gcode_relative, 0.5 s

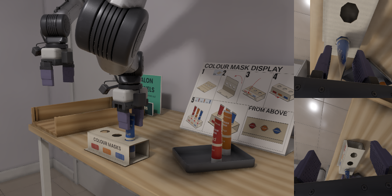R 373 -191 223, 0 0 -100, -44 -90 0, 94. L 146 -50 108, 0 0 -100, -77 -64 0, 42. Base. Camera 184 755 322, -10 -98 -17, -99 11 0

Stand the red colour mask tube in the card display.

T2 G91 G1 X-5.4 Y1.6 Z36.8 A0.1 B0.0 C-1.0 S49.5
